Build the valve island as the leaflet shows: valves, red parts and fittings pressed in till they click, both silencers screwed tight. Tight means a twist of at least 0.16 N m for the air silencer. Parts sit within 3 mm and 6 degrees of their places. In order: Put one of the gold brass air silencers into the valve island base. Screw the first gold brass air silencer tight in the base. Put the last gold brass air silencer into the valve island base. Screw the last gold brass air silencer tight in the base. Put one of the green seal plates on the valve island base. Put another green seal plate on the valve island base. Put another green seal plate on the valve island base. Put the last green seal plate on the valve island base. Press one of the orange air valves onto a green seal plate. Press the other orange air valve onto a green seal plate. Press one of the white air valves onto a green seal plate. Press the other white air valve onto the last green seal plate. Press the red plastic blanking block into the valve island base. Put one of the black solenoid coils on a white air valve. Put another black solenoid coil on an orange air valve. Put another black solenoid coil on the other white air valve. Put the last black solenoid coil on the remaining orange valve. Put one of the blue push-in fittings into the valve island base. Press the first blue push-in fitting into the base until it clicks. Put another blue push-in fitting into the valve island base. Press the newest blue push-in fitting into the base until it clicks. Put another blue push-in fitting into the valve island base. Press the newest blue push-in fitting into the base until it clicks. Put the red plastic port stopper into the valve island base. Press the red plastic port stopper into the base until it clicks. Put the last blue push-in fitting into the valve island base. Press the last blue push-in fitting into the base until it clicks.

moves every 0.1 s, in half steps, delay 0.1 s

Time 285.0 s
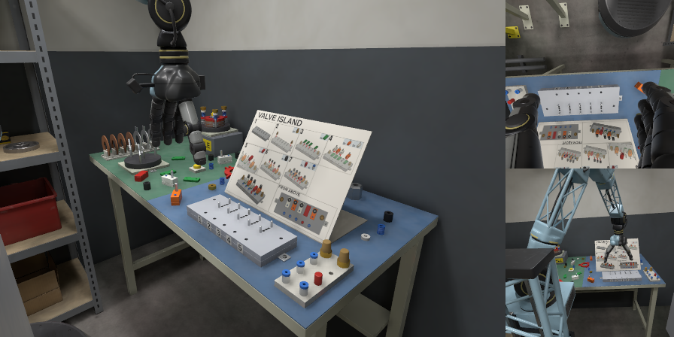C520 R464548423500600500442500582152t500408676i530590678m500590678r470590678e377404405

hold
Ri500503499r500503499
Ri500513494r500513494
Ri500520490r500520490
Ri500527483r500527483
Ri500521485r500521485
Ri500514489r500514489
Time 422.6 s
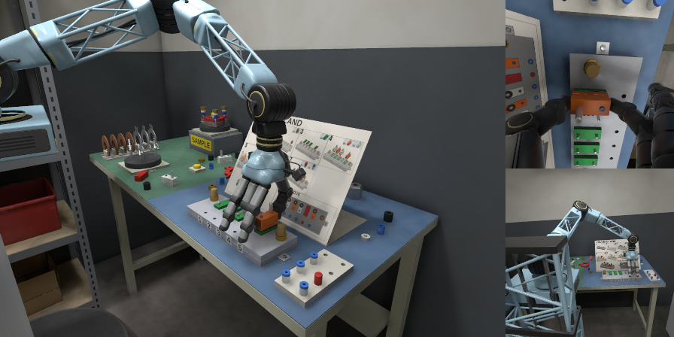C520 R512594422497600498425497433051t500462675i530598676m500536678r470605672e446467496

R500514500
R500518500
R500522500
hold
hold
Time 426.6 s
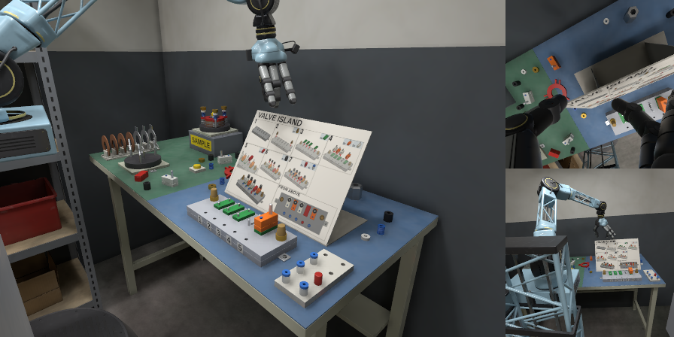C520 R519531510511599507531503405071t500452676i530622659m500546678r470624657e401430518

R510522626499454490500
R510546620499458490500
R507570604501462490500
R506598580501470492500e512544533
R505614554501480494500e521552534
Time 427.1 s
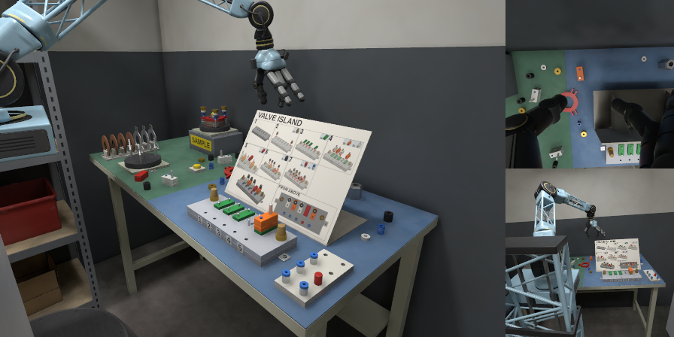C520 R521542540516598510565498424071t500452676i530622659m500546678r470624657e402438525

R502628532499488496500
R502630516499494496500
R501628504
R500620500502500498500e530554514
R500602498e526548511
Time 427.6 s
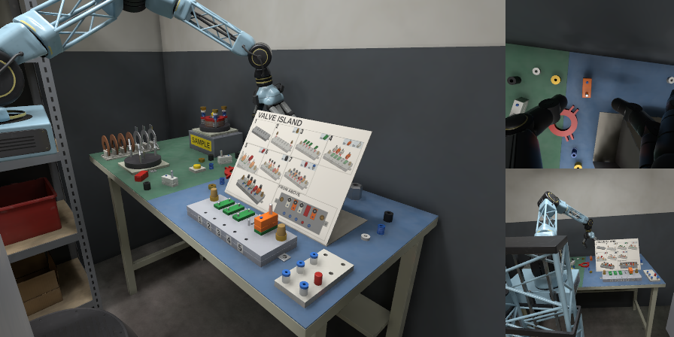C520 R522574547517598511571495430071t500452676i530622659m500546678r470624657e410453531

R499578496e521538507
R499540494
R500514498
R500500500
hold
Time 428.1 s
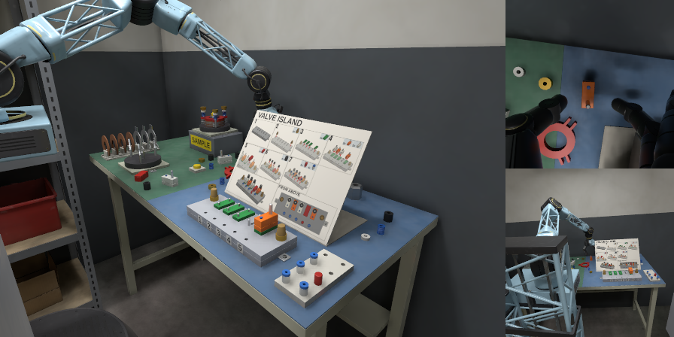C520 R522588547518598512571495430071t500452676i530622659m500546678r470624657e413458532

R500500498
hold
hold
R500500498
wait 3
R500508500t500504500i500502498m500497500
R500518500t500507500m500493500
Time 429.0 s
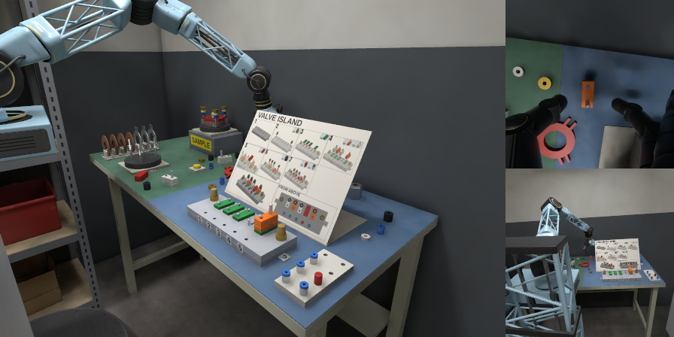C520 R522588547518598512571495430070t500452676i530622659m500545678r470624657e413458532

R502524500t500510500m500490500
R502524500t500511500m500489500
R500524500t500501500m500499500
R498524500t500510498i500501499m500487497r500497502
R500524500t500502500i500503497m500499500r500501500
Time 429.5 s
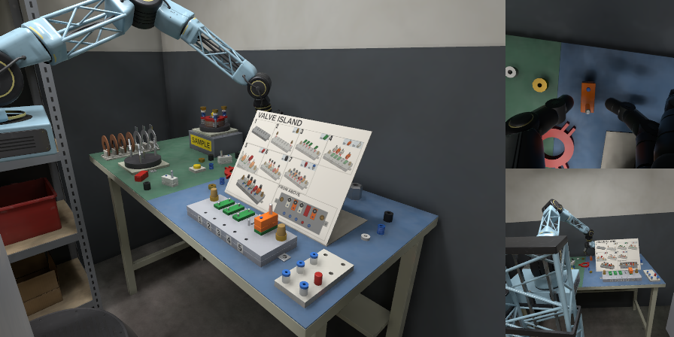C520 R522595547518598511571495430048t500462676i530621660m500534677r470623658e415462533

R500524500t500505500m500496501
R500524500t500508498i500503497m500490498r500500501
R500522500t500520494i500499500m500471490r500494505
R500522498t500501500i500504496m500501500r500501500
R500522498i500505496m500510504
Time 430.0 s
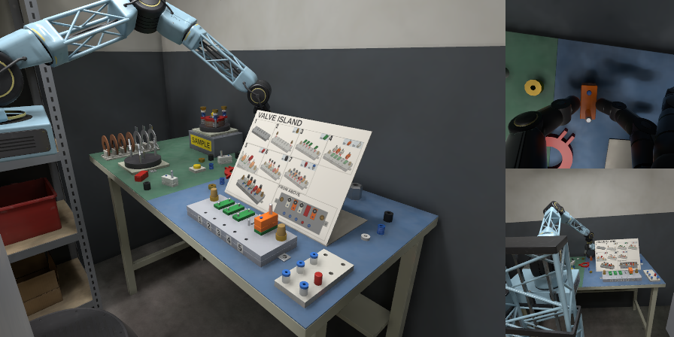C520 R522600547518598512571495430020t500474673i530617664m500518674r470621660e417465533

Rt500493503i500510492m500514505
R500510502i500505496m500506502
Rt500498501i500503497m500502500
Rm500499500
hold
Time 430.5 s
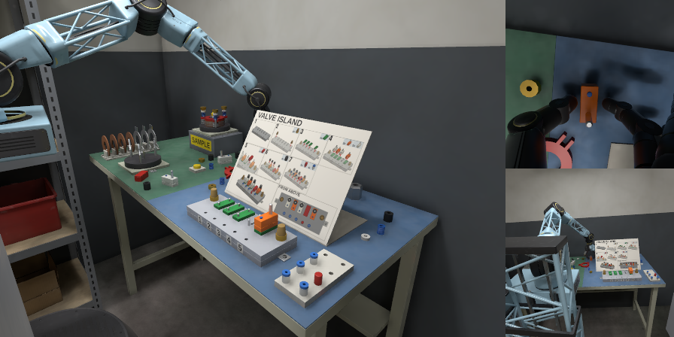C520 R522603547518598511571495430039t500468676i530624657m500530678r470625657e417466533

hold
Rt500504500m500496500
R500502500t500506500m500494500
Rm500494500
Rt500506500m500494500
Rt500506500m500494500
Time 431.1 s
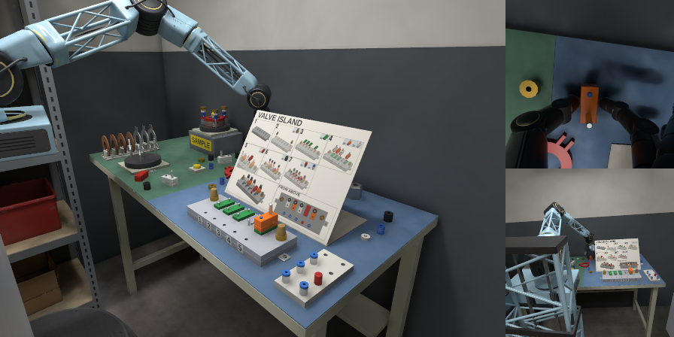C520 R522603547518598511571495430028t500473676i530625657m500524678r470625657e417466533

Rt500501500m500494500
Rt500506498i500499501m500491497r500499501
Rt500518493i500494505m500474488r500494505
Rt500529486i500493506m500460477r500493506
R498494500t500532484i500492506m500456473r500492506
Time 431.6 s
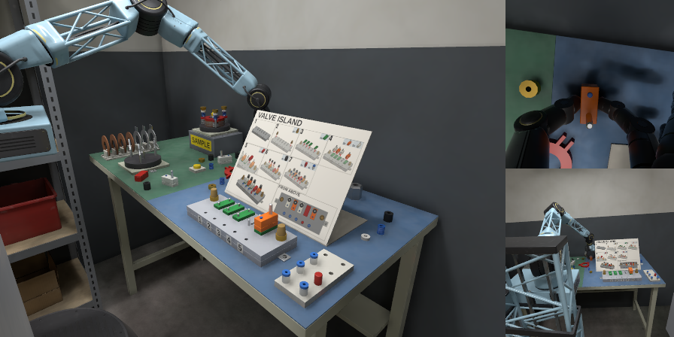C520 R522603547518598511571495430019t500477676i530620661m500519678r470620661e417466533

R488478502i500492506m500455473r500492506e485486506
R474462501500496500500i500492506r500492506
R443452499496486501500i500492505r500492505
R416452491494474501500i500492505r500492505
R392456478490456501500i500492505r500492505
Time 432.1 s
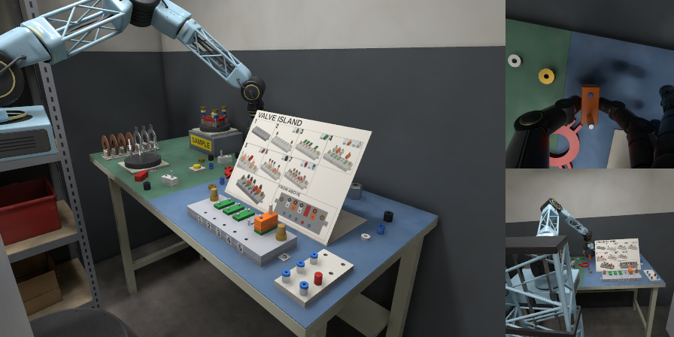C520 R511594546517598511577494437019t500477675i530608669m500519678r470608669e409455533

R384462459486440502500i500492505r500492505e447412477
R389470440482426504500i500492505r500492504
R398476429482418504500t500530486i500493503r500493504
R413480419483414506500i500496502r500494503
R424482411485410508500
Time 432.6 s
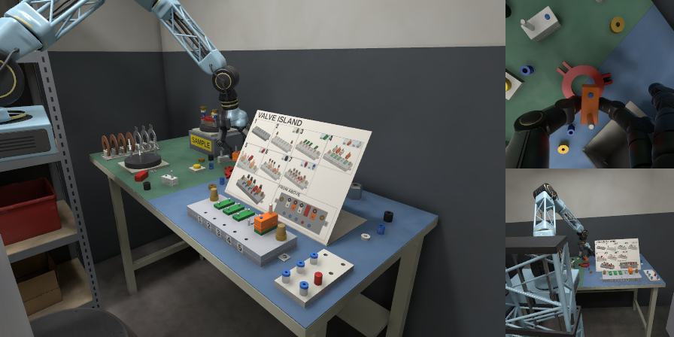C520 R484587531510599507599490498019t500477675i530597675m500519678r470597675e400432521

R436486408485408510500i500498501
R445486402487408510500e513454432
R457488399489408509500e519462431
R464488398491408511500e525466426
R476490392494410513500e530474423
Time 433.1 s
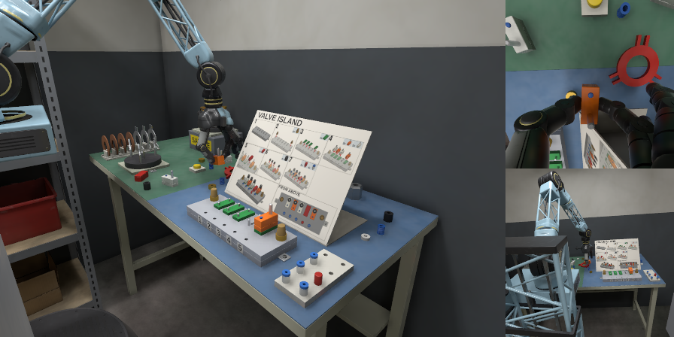C520 R471583506500600501569499572019t500477675i530595676m500519678r470595676e404420502

R484490391496410515500
R494492390498412514500
R504494389498412514500
R516496389500416514500
R526498392502420514500
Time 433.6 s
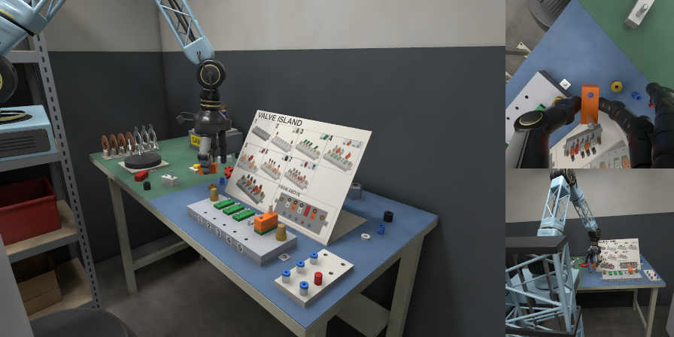C520 R470582478490599495496505600019t500477675i530595676m500519678r470595676e413416481

R540502392504426516500e550516431
R555506392504428516500
R568512400504436514500
R577520413503450510500
R572528436503468506500
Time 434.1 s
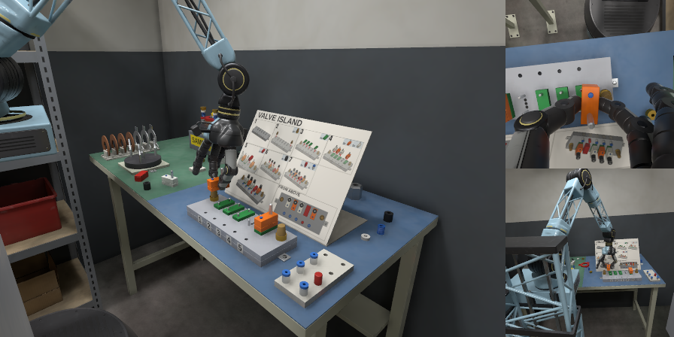C520 R482583454483598491443498582019t500477675i530595676m500519678r470595676e425421466

R552534463502484504500
R530530484500494500500
R511516494
hold
hold
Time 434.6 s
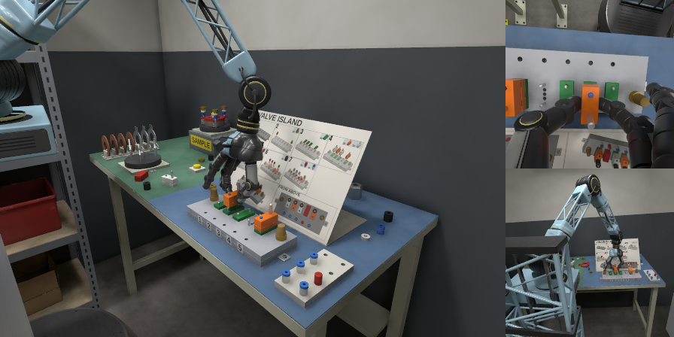C520 R492590446482598489434496575019t500477675i530595676m500519678r470595676e435430459

hold
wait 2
R500500502
hold
R500500502
hold
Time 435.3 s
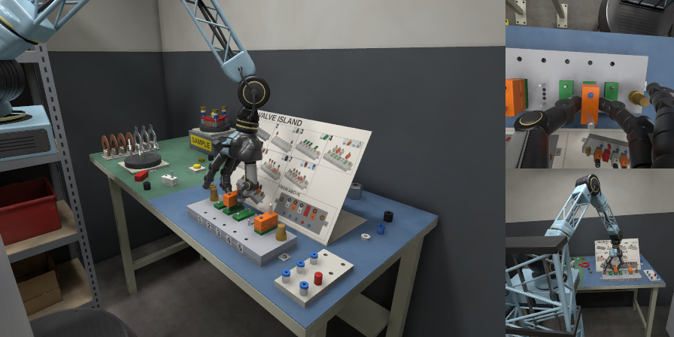C520 R492590447482598489434496575019t500477675i530595676m500519678r470595676e435430459

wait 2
R498502498502500504500
R498506496504500503500
R498510496
R498510500
R498510502
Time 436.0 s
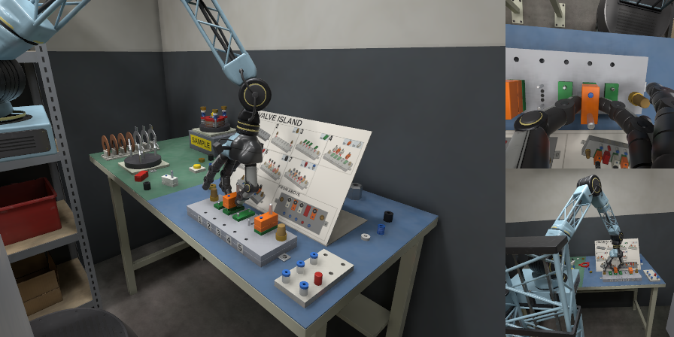C520 R492591446480598491434493575019t500477675i530595676m500519678r470595676e436431457

R500510500
R500514500
R500514500
R500512500
R500516500
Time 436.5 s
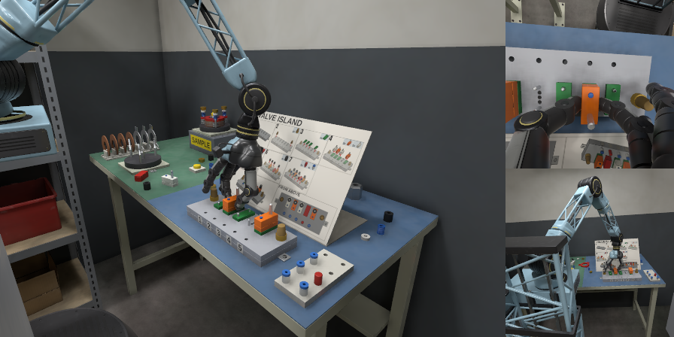C520 R492594446481598491434494575019t500478675i530595676m500519678r470595676e438432457

R500520500
R500524500
R500524502
hold
R500518502
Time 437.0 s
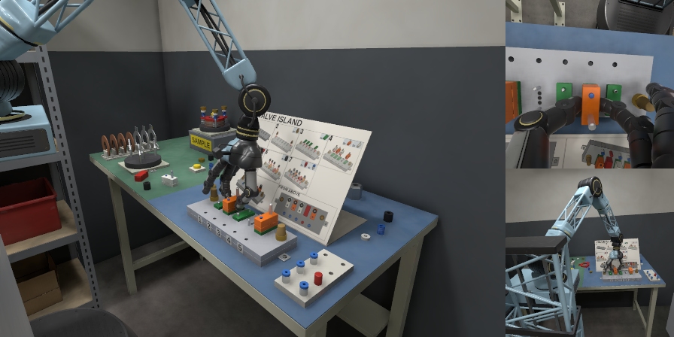C520 R492594446481598491434494575018t500479674i530595676m500520677r470595676e438433457

R498512502e505508509
R500508502
R500504502
R500498502
R500496502
hold
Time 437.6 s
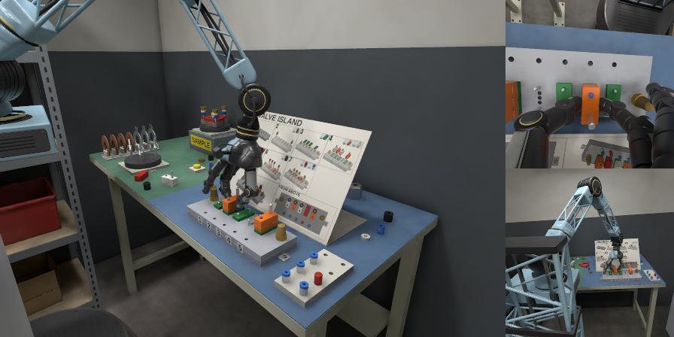C520 R492594446480598491434493575019t500478675i530595676m500520677r470595676e437432458

hold
R500498502t500519493m500471487
R500500502t500503499m500494499
Rt500499500m500500501
R500500502m500500499
R500498502t500500499m500500499
R500492500t500500499m500501499
R496474501t500497500m500503500
R490454501500502500500t500492500i500513493m500509500r500513493
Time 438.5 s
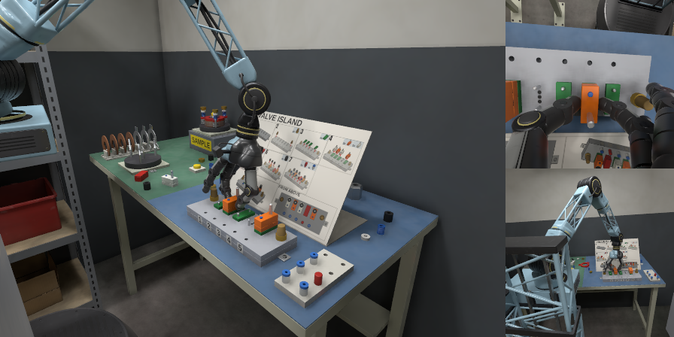C520 R492593446480598491434493575025t500474675i530595676m500522678r470595676e436431458

R472432514498510498500t500487500i500519489m500512500r500517491
R454424534498522496500t500485500i500523486m500513500r500517490
R447436569495536493500t500487500i500516489m500512500r500515489
R448458598493548491500t500489500i500511492m500511500r500512491
R457480621493554491500m500509500r500510492e446476582
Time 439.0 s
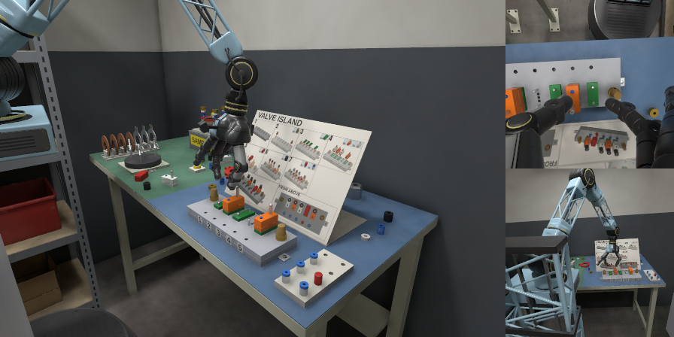C520 R482577456483598493450498586057t500458675i530620661m500539678r470617664e421417466

R466490627495556491500i500503497e455488585
R475496630495556493500r500502498
R481500630495556493500i500503497m500501500
R485502629497554492500i500504496r500502498
R487504631499554490500r500503497
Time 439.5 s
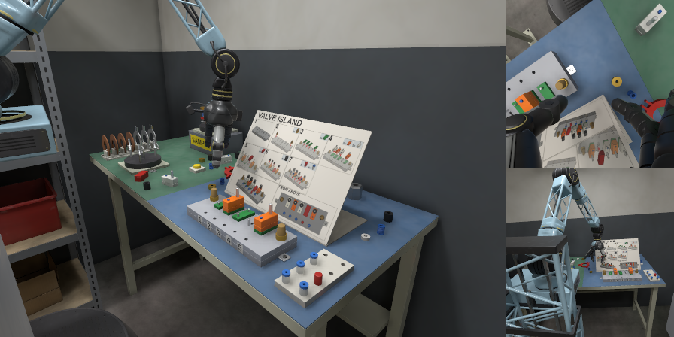C520 R475575489489599495499505600069t500453675i530621660m500545678r470622659e410416487

R491506630499554490500
R495506630499552492500e464522583
R495508630499552492500
R497508631501552492500
R499510631501552492500i500505496
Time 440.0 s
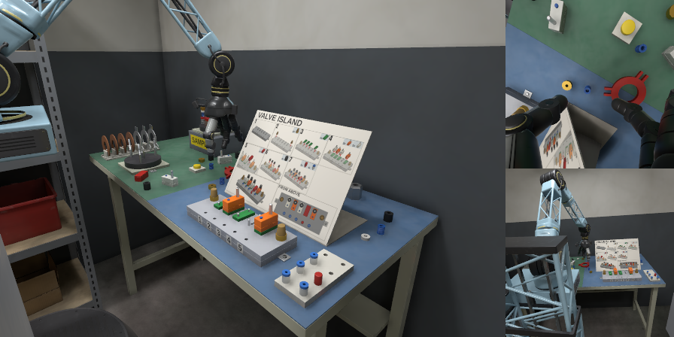C520 R473576523494600497546505589069t500453675i530622660m500545678r470622659e401422508

R501512629501552492500
R501516629503552492500i500502498
R503518629503550494500e468550577
R506524620503546494500e471556574
R506532606503540494500e478556565
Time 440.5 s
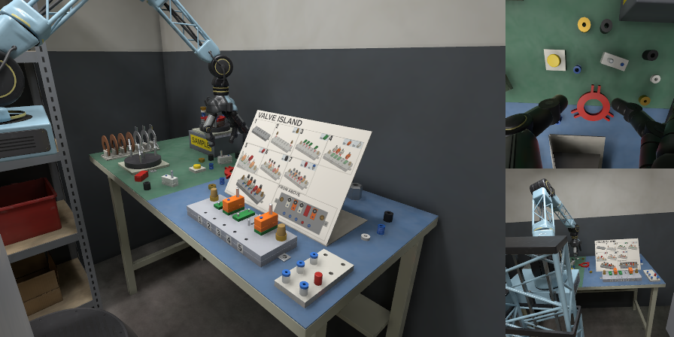C520 R473580557499600499581501558070t500453675i530625657m500545678r470622659e393435529

R503538570503528496500e492548545
R502540534504514498500e501534526
R501528510
hold
R500500500502500498500
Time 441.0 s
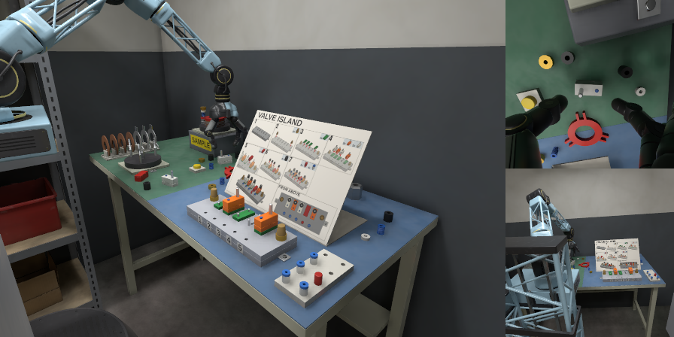C520 R474588570502600501590498543070t500453675i530625657m500545678r470622659e393443536

hold
hold
R500514498
R500532498
R500552498
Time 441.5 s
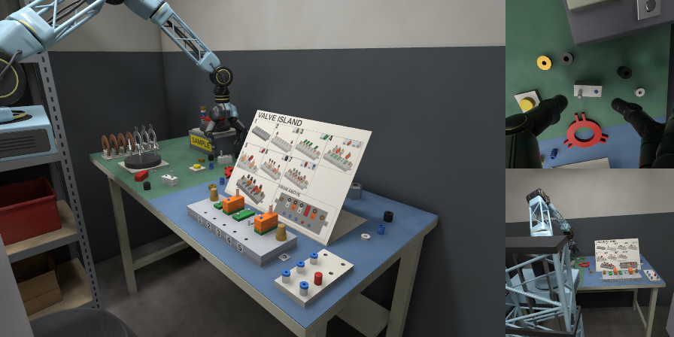C520 R474590570503600501590497543070t500453675i530625657m500545678r470622659e393444536

R500562500
R500556498
R500542498
R500520500
R498506500
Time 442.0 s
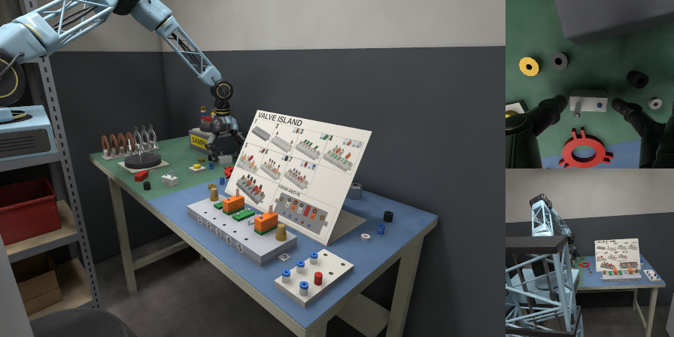C520 R474603570503600501590497543070t500453675i530625657m500545678r470622659e397451539

hold
hold
R500502498500498502500t500502500m500498500r500502498
R500504498t500505500m500495500
hold
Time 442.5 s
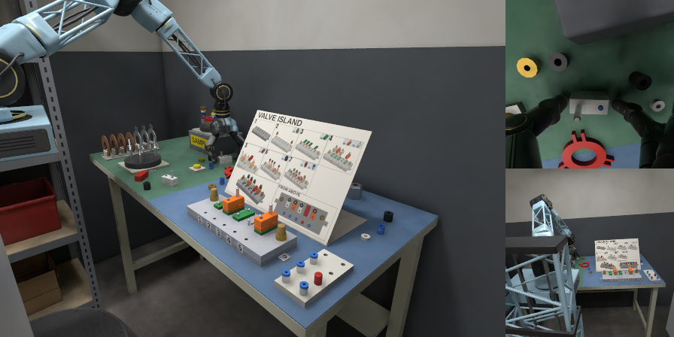C520 R474604570502600501590498544068t500453675i530625657m500545678r470622660e398451538

Rt500505500m500495500r500503497
Rt500504500m500495500
Rt500504500m500495500
Rt500504500m500495500
Rt500500501m500499500
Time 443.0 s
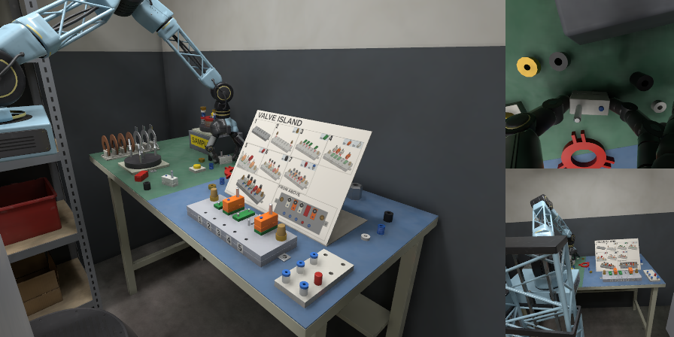C520 R474604570502600501590498544055t500459676i530625657m500538678r470621661e398451538

Rt500511498i500497503m500482496r500502498
R500494498t500524494i500493506m500464488r500499501
R489480495t500533489i500493506m500452479r500495504
R476462487500502500500i500492506m500454480r500493505
R451452468500508500500t500534489i500492506m500452479r500492506
R431448447500516500500i500492506r500492505e445428477
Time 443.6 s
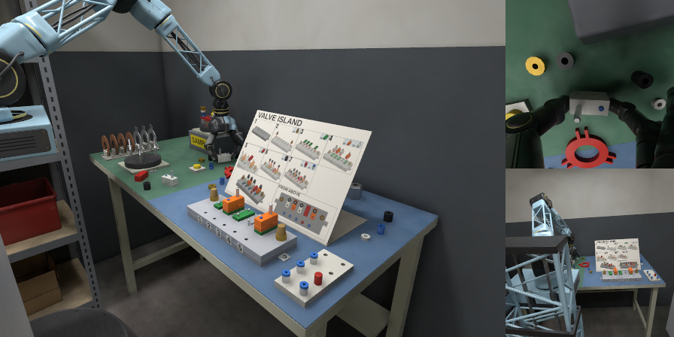C520 R470599568502600501590498543051t500461675i530616664m500535678r470614666e394444536

R419450422500526500500i500492505r500492505e440422470
R421454405500536502500i500492505e445424463
R435460389500548502500i500493504r500493504
R450464379498556502500i500492504r500494503
R467466373499564504500
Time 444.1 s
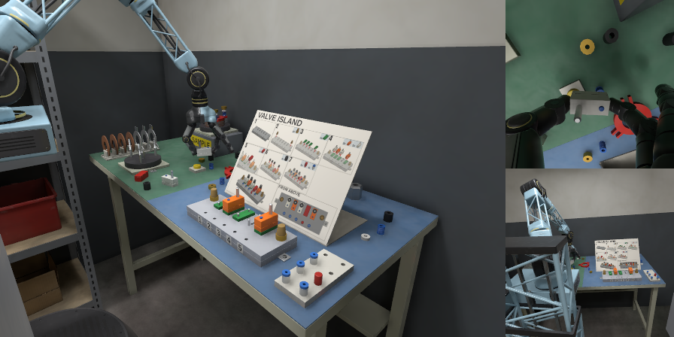C520 R452587545503600502599497513051t500462675i530604672m500535678r470603673e381425525

R481466371499570504500i500494503r500496502
R501468369499576504500i500494503r500496502
R513470367499580504500e503482475
R527472367498582502500
R538472370498584502500r500498501
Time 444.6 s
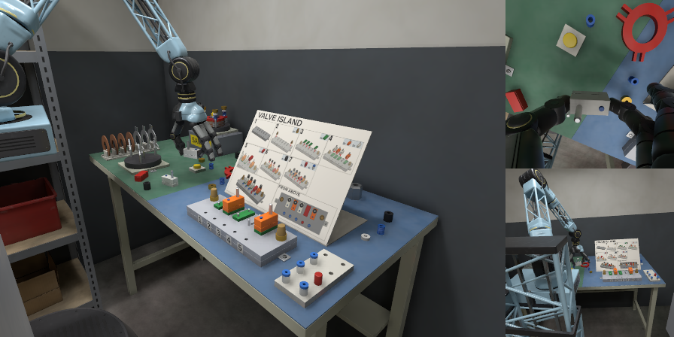C520 R450579512501600502586500449051t500462675i530595676m500535678r470597676e381417516

R548474373496584502500
R556478376496584502500e541522503
R563480381496584502500e551530507
R567480382498584500500e560538508
R574482386498582500500
